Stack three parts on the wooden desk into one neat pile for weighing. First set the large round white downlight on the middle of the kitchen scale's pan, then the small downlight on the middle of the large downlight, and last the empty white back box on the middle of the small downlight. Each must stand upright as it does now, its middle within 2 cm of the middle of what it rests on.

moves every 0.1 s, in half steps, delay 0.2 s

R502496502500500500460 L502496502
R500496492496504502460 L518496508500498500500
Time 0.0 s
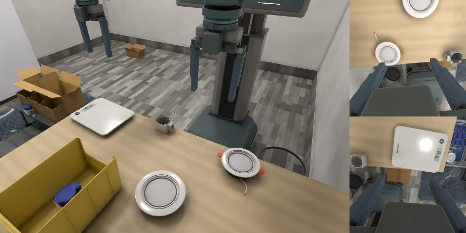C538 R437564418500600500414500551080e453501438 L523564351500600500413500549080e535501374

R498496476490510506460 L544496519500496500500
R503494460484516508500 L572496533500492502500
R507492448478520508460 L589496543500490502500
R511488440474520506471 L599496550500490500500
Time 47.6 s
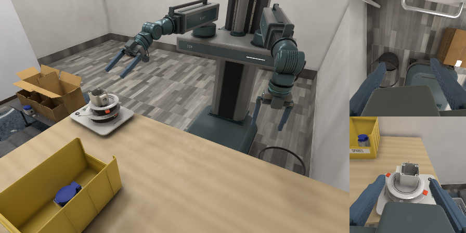C538 R440589431443543430422500563080e492561494 L583624391500600499403500525080e589561416

hold
hold
hold
hold
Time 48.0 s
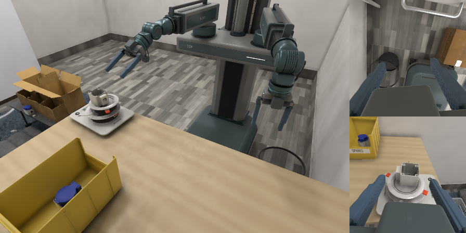C538 R440589431444543430422500563080e492561494 L583624391500600499403500525080e589561416

done
